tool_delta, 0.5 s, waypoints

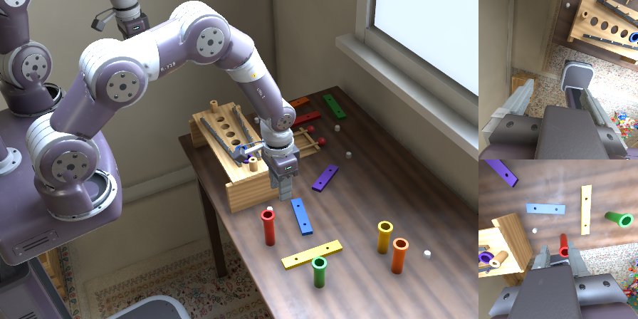R 13 859 878, -1 100 1, 38 1 -92, 37. L -344 679 1245, 0 100 0, 49 0 -87, 94. Base. Camera 1743, -7 65 76, 100 10 0

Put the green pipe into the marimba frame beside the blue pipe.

R508683537498501500500 L500500500500500500500
